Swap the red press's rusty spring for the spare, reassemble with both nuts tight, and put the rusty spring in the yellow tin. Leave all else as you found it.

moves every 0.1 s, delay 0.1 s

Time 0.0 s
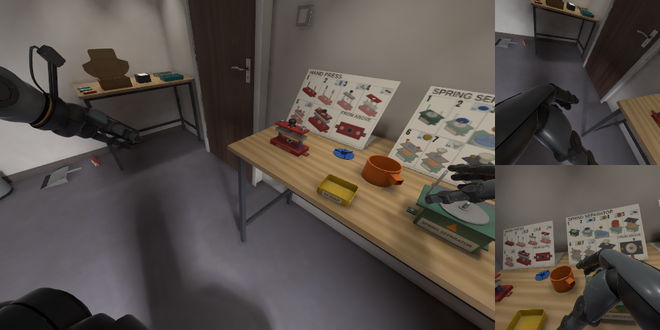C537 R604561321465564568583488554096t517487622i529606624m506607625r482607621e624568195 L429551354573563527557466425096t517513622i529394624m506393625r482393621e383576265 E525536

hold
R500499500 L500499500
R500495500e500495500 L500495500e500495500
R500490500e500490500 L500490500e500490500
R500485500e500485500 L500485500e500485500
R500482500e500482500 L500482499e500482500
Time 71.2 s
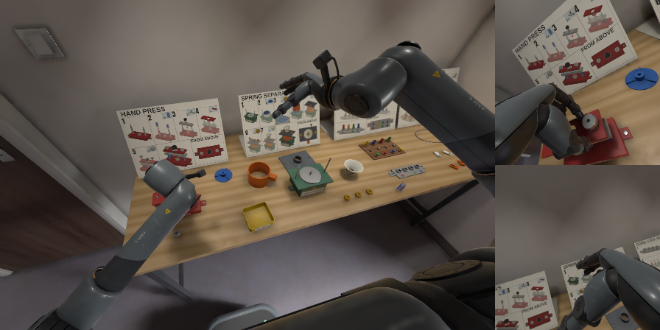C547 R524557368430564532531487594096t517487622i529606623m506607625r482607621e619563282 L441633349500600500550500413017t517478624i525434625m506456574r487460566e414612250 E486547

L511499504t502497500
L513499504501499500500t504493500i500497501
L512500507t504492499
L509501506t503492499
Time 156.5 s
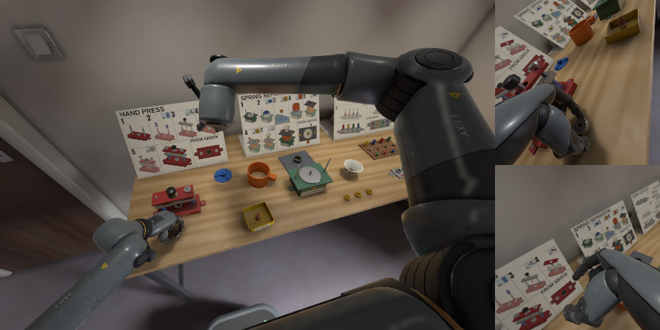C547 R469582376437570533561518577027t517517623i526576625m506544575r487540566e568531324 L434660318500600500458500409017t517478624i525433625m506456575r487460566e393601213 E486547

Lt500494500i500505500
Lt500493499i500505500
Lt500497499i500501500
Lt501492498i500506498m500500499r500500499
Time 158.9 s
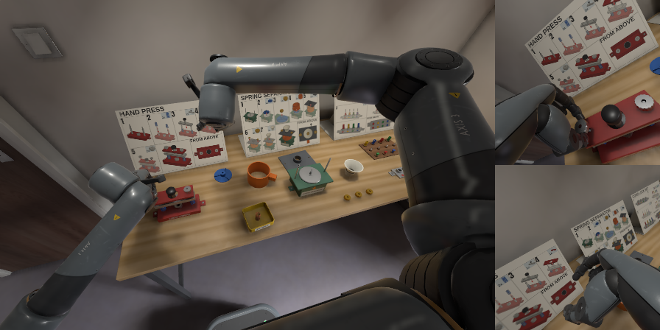C547 R469582376437570533561518577027t517517623i526576625m506544575r487540566e568531324 L418629340500600500544500410010t516473624i525438625m506455564r486457556e399606236 E486547

L501500500
hold
L500501500
L500502501
L500504501
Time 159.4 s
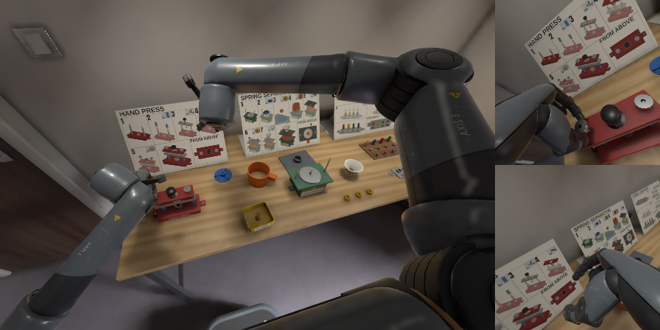C547 R469582376437570533561518577027t517517623i526576625m506544575r487540566e568531324 L418629340500600500544500410010t516473624i525438625m506455564r486457556e399606236 E486547

L500505501
L500505500
L500503499
L500503499
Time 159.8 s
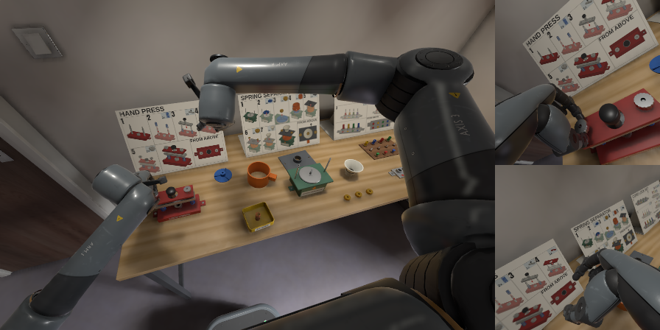C547 R469582376437570533561518577027t517517623i526576625m506544575r487540566e568531324 L418631341500600500544500410010t516473624i525438625m506455564r486457556e399607236 E486547

hold
hold
L500501499
L499499499
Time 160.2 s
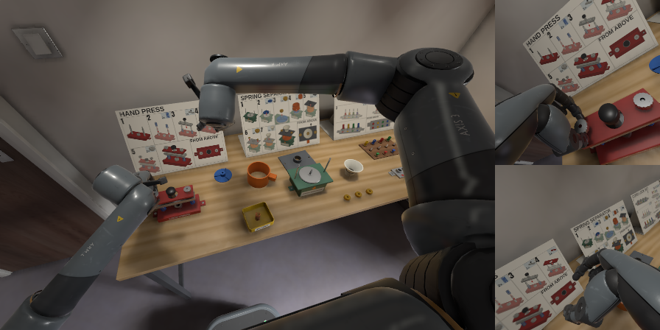C547 R469582376437570533561518577027t517517623i526576625m506544575r487540566e568531324 L418631341500600500544500410010t516473623i525438625m506455564r486457556e399607236 E486547

L499499500
hold
L500500501
hold
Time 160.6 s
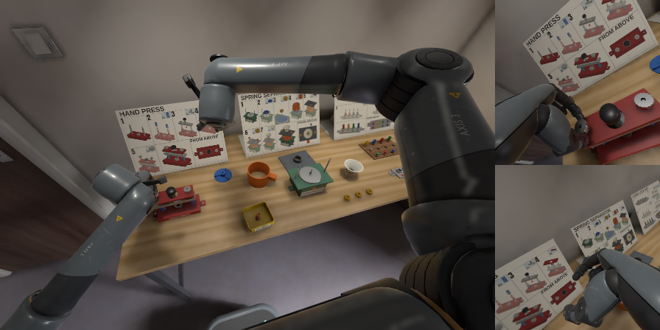C547 R469582376437570533561518577027t517517623i526576625m506544575r487540566e568531324 L418631341500600500544500410010t516473624i525438625m506455564r486457556e399607236 E486547

L500502500
L500503500
L500503500
hold
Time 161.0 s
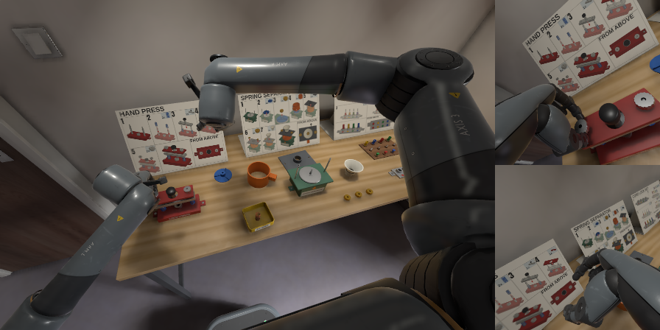C547 R469582376437570533561518577027t517517623i526576625m506544575r487540566e568531324 L418632341500600500544500410010t516473624i525438625m506455564r486457556e399607236 E486547

hold
hold
L500502499
L500505499
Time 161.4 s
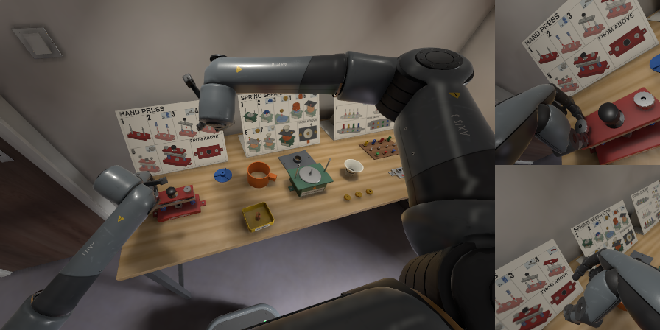C547 R469582376437570533561518577027t517517623i526576625m506544575r487540566e568531324 L418632341500600500544500410010t516473624i525438625m506455564r486457556e400607236 E486547

L500504500500501500500
L501501499500502500500
L501501499500508500500t505484496i498517494
L501502500500517500500
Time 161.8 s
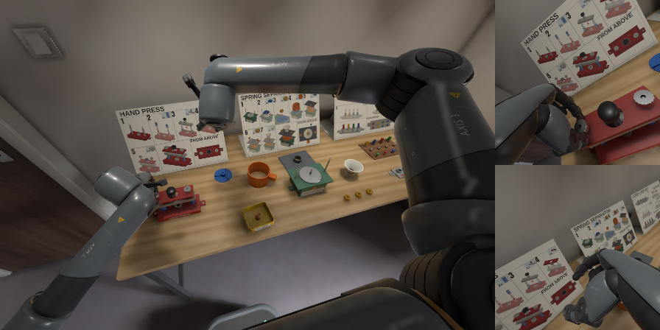C547 R469582376437570533561518577027t517517623i526576625m506544575r487540566e568531324 L418633341500600500543500410010t516472623i525438625m506455564r486457556e399607235 E486547

L501502500500528500500
L502502500500537500500
L502502500500541500500
L502502500500539500500
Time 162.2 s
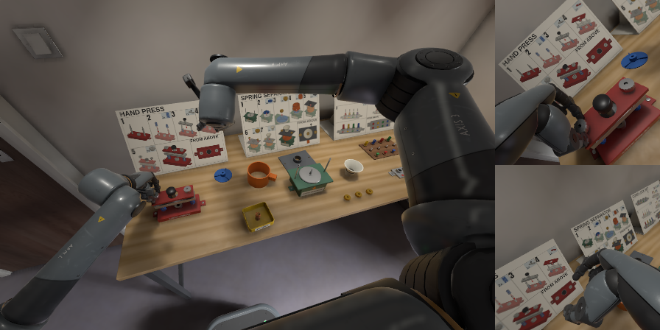C547 R469582376437570533561518577027t517517623i526576625m506544575r487540566e568531324 L418633341499600500505500400010t517472624i525438625m506455564r486457556e393601232 E486547

L502501499500525499500
L501501499
hold
hold
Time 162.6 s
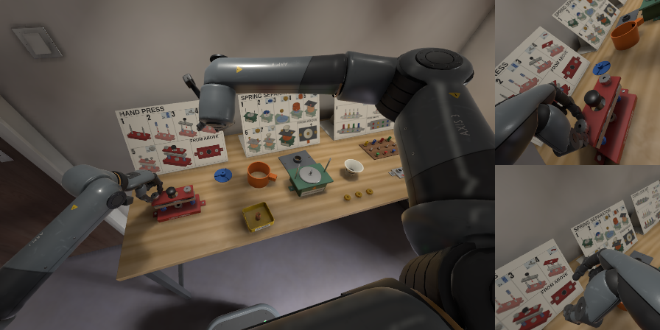C547 R469582376437570533561518577027t517517623i526576625m506544575r487540566e568531324 L418633341500600501468501405010t517473624i525438625m506455564r486457556e387594232 E486547

L500500500500500500500
hold
L501500499
L501500499
L500500500
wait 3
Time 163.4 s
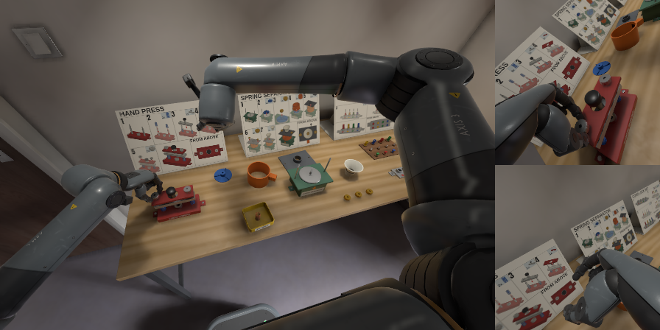C547 R469582376437570533561518577027t517517623i526576625m506544575r487540566e568531324 L417633342500600501468501405010t517473624i525438625m506455564r486457556e387594232 E486547

L501501499t503488498i499512496
L502502498499499500500t501497499i500504499
L501500498499497500500t500501500i500499500
L500499497500491500500i500499500
L500498497499472500500t501502500i500499500
L500498497499454500500t500503500i500499500
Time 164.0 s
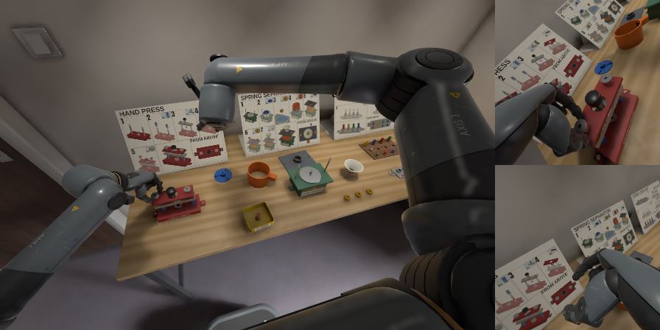C547 R469582376437570533561518577027t517517623i526576625m506544575r487540566e568531324 L418633341500600500475500403012t517474624i525435625m506455564r486457556e388595231 E486547

L500499498500446500500t500506500i500495499m500501502r500501502
L500500499500448500500t500503500i501495499m500501506r500501505
L500500500500467501500i501496499m500500506r500502506
Li500499500m500500506r500502506
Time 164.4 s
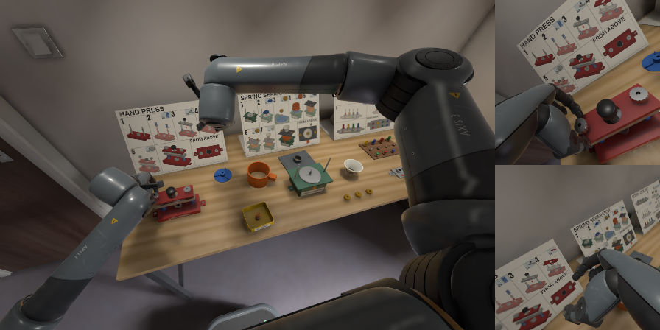C547 R469582376437570533561518577027t517517623i526576625m506544575r487540566e568531324 L418632340501600500547499411019t517479624i526430625m506456566r487458559e399607235 E486547

Lm500500505r500501505
Lm500500504
L499500499500500500500
L495500497r500500501
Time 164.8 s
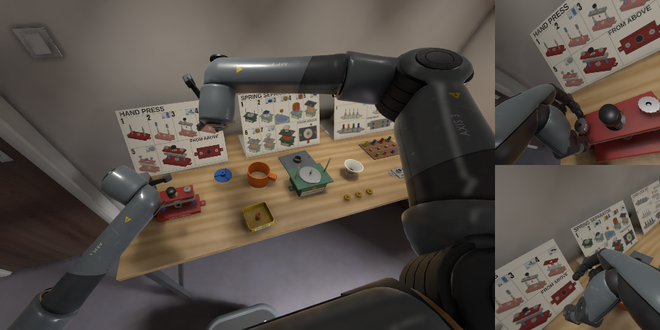C547 R469582376437570533561518577027t517517623i526576625m506544575r487540566e568531324 L418633340500600500555500416020t517479624i526429625m506456573r487460565e401608237 E486547

L491500494m500500501
L494501490
L499501489
L505499493
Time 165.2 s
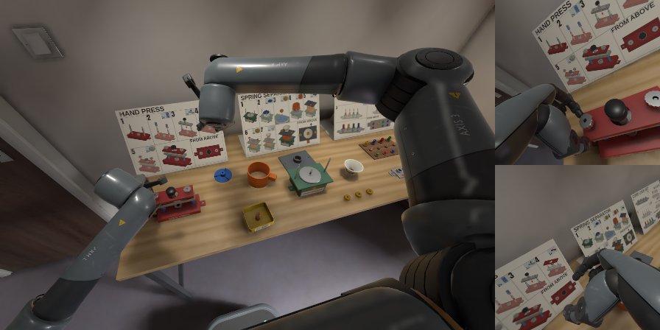C547 R469582376437570533561518577027t517517623i526576625m506544575r487540566e568531324 L415633337500600500555500417020t517479624i526429625m506456575r487460566e400608233 E486547

L510500498500501500500
L515500502i500503500
L518500503i500506500
L519501502i499510499
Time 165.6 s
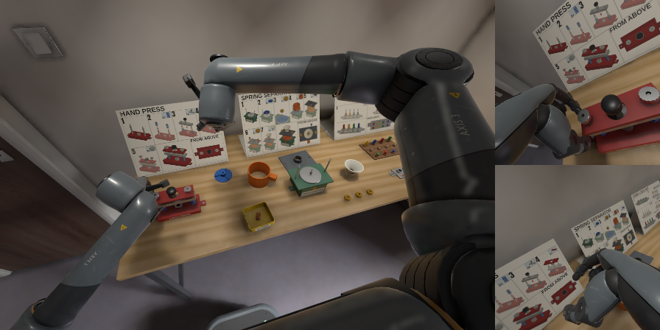C547 R469582376437571533561518577027t517517623i526576625m506544575r487540566e569531324 L418633336500600501555501417023t517479624i526422626m506456575r487460566e401608233 E486547

L516500504i499514498
L503500518i499514498
L489500530500501500500
L485500522i500498500
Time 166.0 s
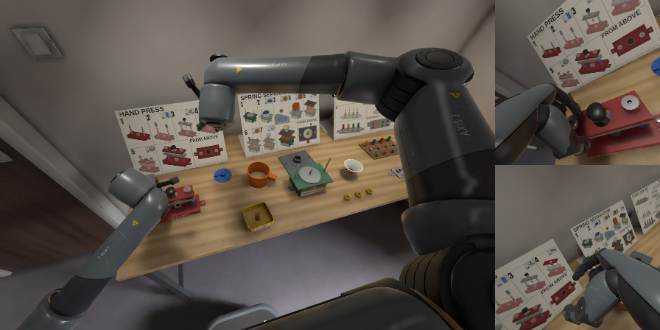C547 R469582376437570533561518577027t517517623i526576625m506544575r487540566e568531324 L422633341500600500554500416018t517479624i525433624m506456575r487460566e403609239 E486547

L487501504500501500500i501496501
L486500494t499498500i500496501
L483500492t497496499
L481501494t494494499i500499500e490495490
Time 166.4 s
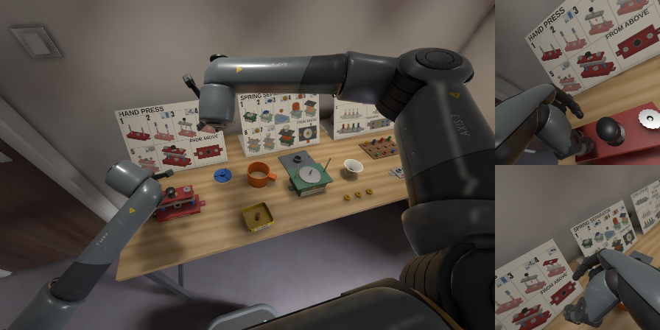C547 R469582376437570533561518577027t517517623i526576625m506544575r487540566e568531324 L417633345500600500553500415023t522482624i526430625m506456575r487460566e401608240 E486547

R496501500 L481501496t493490499
R496501501 L489500494500501500500t495487498
L500500489t499489498
R503499500 L507500485t502499500
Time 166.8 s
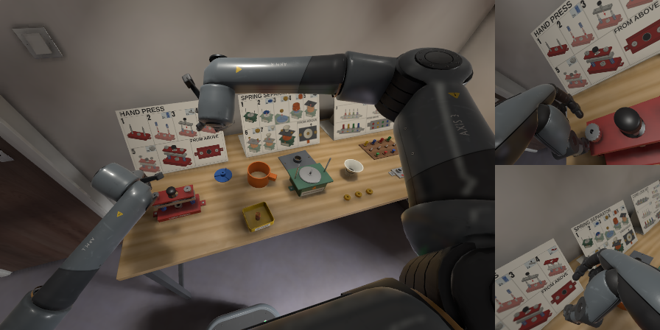C547 R469582376437571533561518577027t517517623i526576625m506544575r487540566e569531324 L412633342500600500553500415018t514477623i526430625m506456575r487460566e399606236 E486547

L508499484t502503501
L507499485t502504501
L506500488
R499501501 L507501495
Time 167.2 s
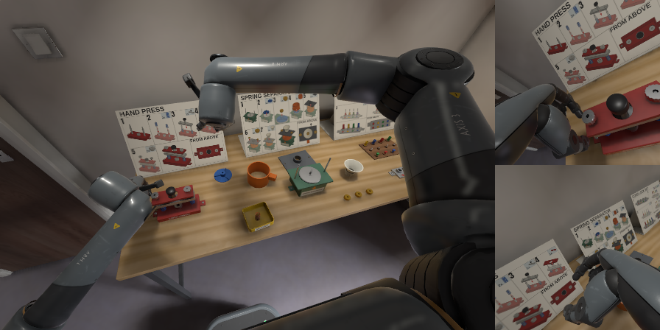C547 R469582376437570533561518577027t517517623i526576625m506544575r487540566e568530324 L414633336500600500553500415018t516477623i526429625m506456575r487460566e399607231 E486547

L510501502
L515500505500501500500
L521500506i499505499
R503500500 L523501505i499510499
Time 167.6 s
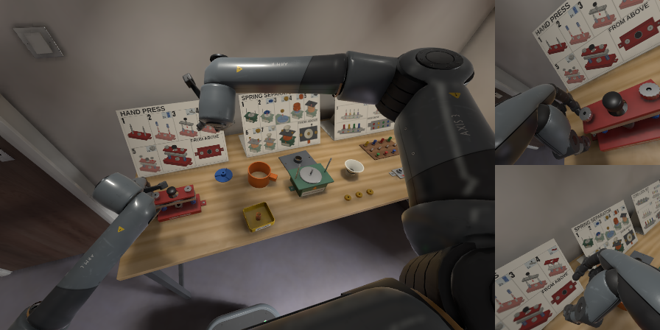C547 R469582376437571533561518577027t517517623i526576625m506544575r487540566e569531324 L417633335499600500553500415021t517478624i526424626m506456575r487460566e401608232 E486547

L518501506499502499500i498515498
L503500518i498515498
R498499498 L488499531500501500500i499506499
R497500500 L485500522i500498501
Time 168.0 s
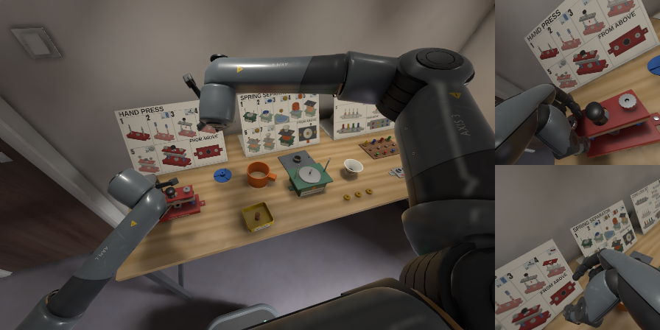C547 R469582376437570533561518577027t517517623i526576625m506544575r487540566e568531324 L423633340500600500552500414017t517478624i525433624m506456575r487460566e402609238 E486547

L487501505i500496501
L486500494
R500499498 L482500492t497496499i500498500e490495488
L480501494500501501500t494494499
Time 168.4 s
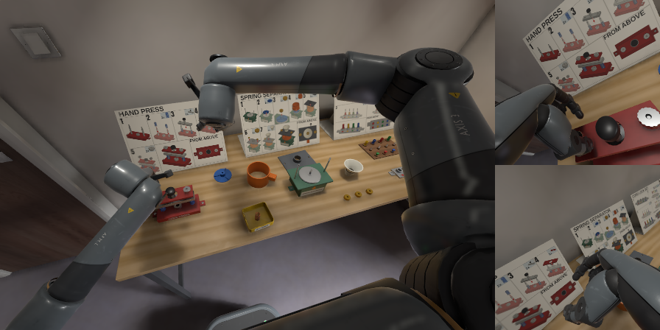C547 R468582376437570533561518577027t517517623i526576625m506544575r487540566e568531324 L418633345501600500551499414022t521482624i526431625m506456575r487460566e401608240 E486547

L480501496t494490499
L489500494t496487499
L501500489
R503499500 L508500486t501500500
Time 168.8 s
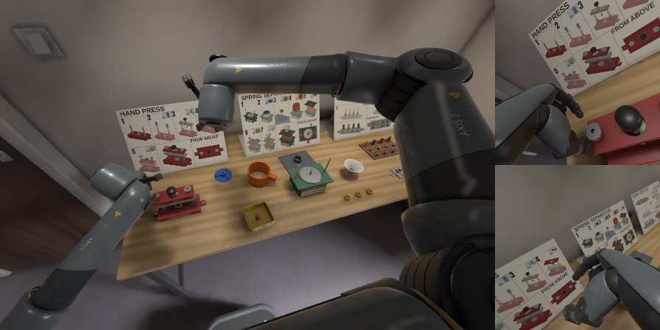C547 R469582376437571533561518577027t517517623i526576625m506544575r487540566e569531324 L412633342500600500551500414018t515477623i526430625m506456575r487460566e399606236 E486547

L508499485t502503500
R501499500 L506499485
L505500487500501500500
L507501495
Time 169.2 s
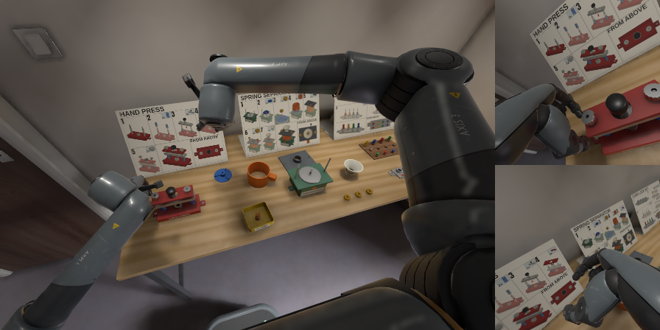C547 R469582376437570533561518577027t517517623i526576625m506544575r487540566e568531324 L414633336500600500551500414018t516477623i526429625m506456575r487460566e398607231 E486547

R500500500 L510501502
R501500499 L515500505
R502500500 L521500506i499505499
R503500500 L523500504500502499500i499510499
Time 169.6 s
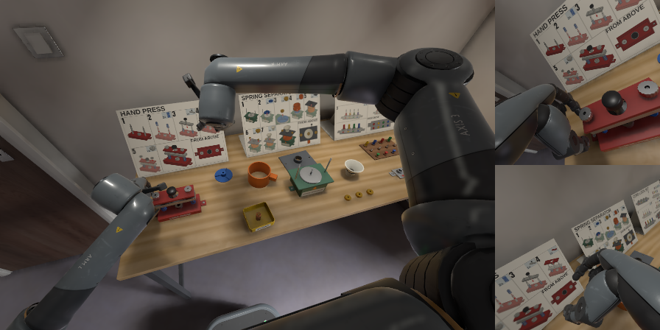C547 R469582376437571533561518577027t517517623i526576625m506544575r487540566e569531324 L418633336499600500551501414022t516478623i526422626m506456575r487460566e400608231 E486547

L518501504i499514498
L504500518i498515498
R498499498 L490500531i499507499
L486500522i500498501
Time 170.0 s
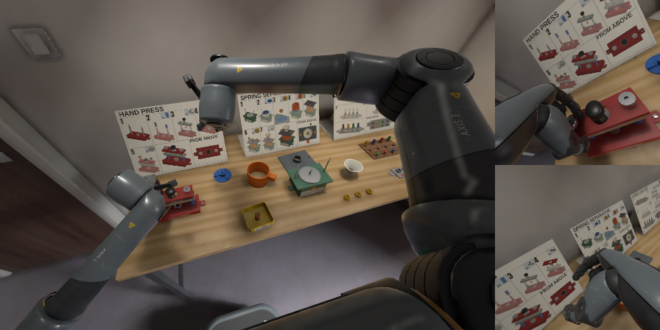C547 R469582376437570533561518577027t517517623i526576625m506544575r487540566e568531324 L423633340500600500549500413017t516478623i525433624m506456575r487460566e402609237 E486547

R499501502 L487500505500501500500i500495501e493495500
R500499500 L485500495t500499500e490495491
L481500493t498496500
L480500495t495494500
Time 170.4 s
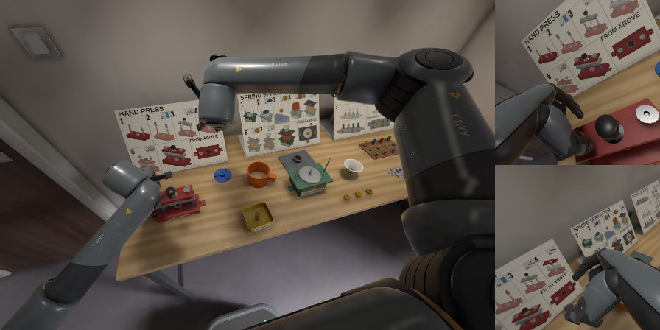C547 R468582376437570533561518577027t517517623i526576625m506544575r487540566e568531324 L418633345500600500548500412023t521482624i526430625m506456575r487460566e400607239 E486547

R497501500 L481501497t494490499
L489501495500501500500t496487498
L501501489t499490498
R503500500 L507499486t501499500
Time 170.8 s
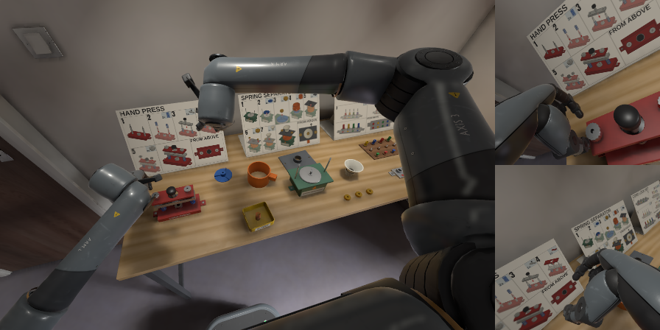C547 R469582376437571533561518577027t517517623i526576625m506544575r487540566e569531324 L412633342500600500548500412018t515477623i526430625m506456575r487460566e399606236 E486547

L507498484t502503501
R501499499 L505499484
L505501487
L507501495
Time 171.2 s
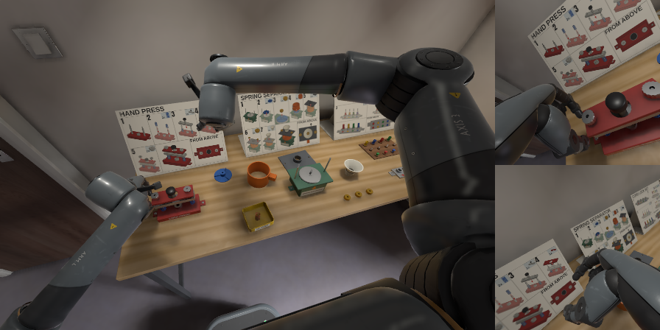C547 R469582376437570533561518577027t517517623i526576625m506544575r487540566e568531324 L414633336500600500548500412018t517477624i526430625m506456575r487460566e398606230 E486547

L510501502
L516500505
R501500500 L521500505500502499500i500504500
R503500500 L523501504i499510499
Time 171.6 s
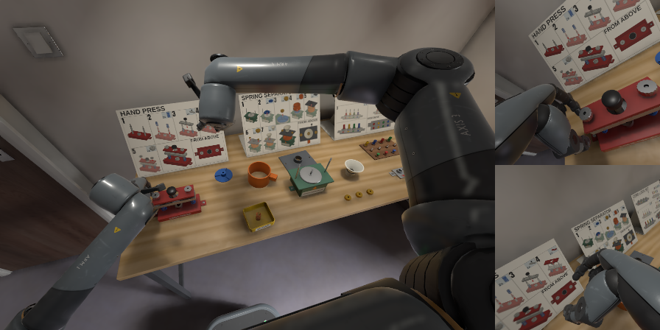C547 R469582376437571533561518577027t517517623i526576625m506544575r487540566e569531324 L418633336499600500549501413022t517477624i526422626m506456575r487460566e400607231 E486547

L519500501i499515499
L510499498i499515498
R498499498 L502500498
Li500499500
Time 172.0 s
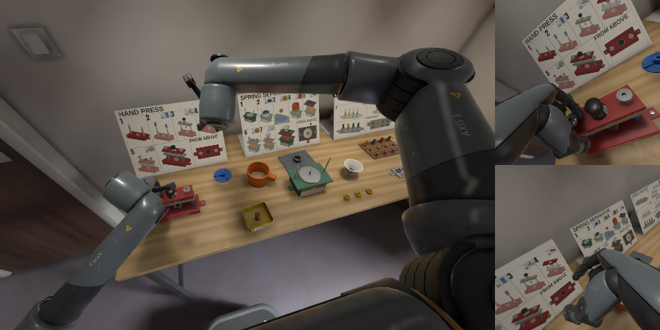C547 R469582376437570533561518577027t517517623i526576625m506544575r487540566e568531324 L424633336500600500547500412017t517478624i525433625m506456575r487460566e401609233 E486547

Li500495501
R500500501 L500500500
L500499500i500496501
L497499508i500497500
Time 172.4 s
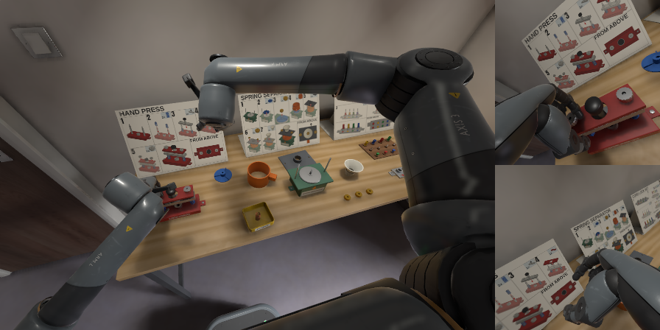C547 R469582376437570533561518577027t517517623i526576625m506544575r487540566e568531324 L424633336500600500547500412018t517478624i526431625m506456575r487460566e401609233 E486547

L490500523i500499500
L487500525500501500500e497493518
R501501501 L488500514
L488500503
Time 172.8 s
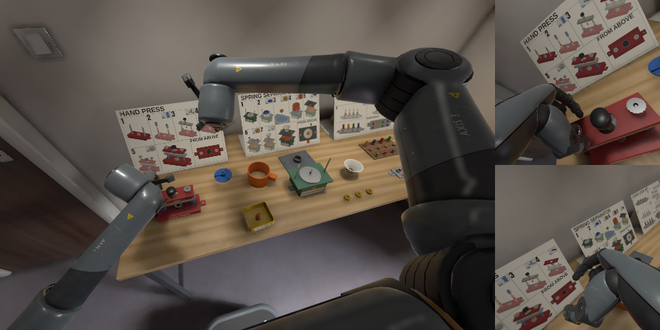C547 R468582376437570533561518577027t517517623i526576625m506544575r487540566e568531324 L420633344500600500546500411019t517478624i526429625m506456575r487460566e401607239 E486547

L485500498
L482500497t497495499
L481500499500501501500t496492499
L488501491t496488499
